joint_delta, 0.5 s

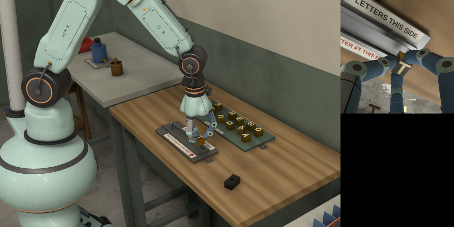R joints 40 21 115 9 37 43, 324 -281 65, 1 -1 -100, 1 -100 1, 18, tips 0 -9 146, 19 9 146, -18 10 146. Torso joints 269. Base. Camera -289 -1203 756, 43 76 -48, 85 -53 -8

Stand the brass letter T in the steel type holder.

R496522494494492530485t500504498i493497497m507496497 B500500500
